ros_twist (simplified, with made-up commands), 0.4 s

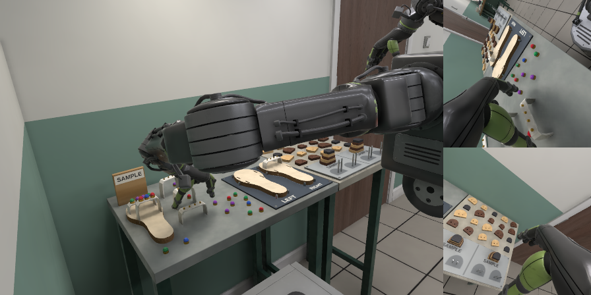R 394 -270 351, 0 0 -100, 100 0 0, 96, tips 15 -12 123, 21 106 124, 4 106 125, -13 107 122, -28 104 102. L 401 476 60, 37 6 -93, -14 99 1, 96, tips 15 10 124, 24 -103 125, 6 -103 125, -10 -40 66, -21 -39 59. Camera -267 688 424, 86 -40 -30, -44 -90 -7

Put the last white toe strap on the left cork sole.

right_twist: {linear: {x: 0.000, y: 0.000, z: 0.000}, angular: {x: 0.00, y: 0.00, z: 0.00}}
right_gripper: {position: 0.096}
right_thumb: {thumb_x: 0.000, thumb_y: 0.000, thumb_z: 0.000}
right_index: {index_x: 0.000, index_y: 0.000, index_z: 0.000}
right_middle: {middle_x: 0.000, middle_y: 0.000, middle_z: 0.000}
right_ring: {ring_x: 0.000, ring_y: 0.000, ring_z: 0.000}
right_little: {little_x: 0.000, little_y: 0.000, little_z: 0.000}
left_twist: {linear: {x: 0.007, y: 0.006, z: -0.037}, angular: {x: 0.00, y: 0.00, z: 0.00}}
left_gripper: {position: 0.096}
left_thumb: {thumb_x: 0.000, thumb_y: 0.000, thumb_z: 0.000}
left_index: {index_x: 0.000, index_y: 0.000, index_z: 0.000}
left_middle: {middle_x: 0.000, middle_y: 0.000, middle_z: 0.000}
left_ring: {ring_x: 0.000, ring_y: 0.000, ring_z: 0.000}
left_little: {little_x: 0.000, little_y: 0.000, little_z: 0.000}
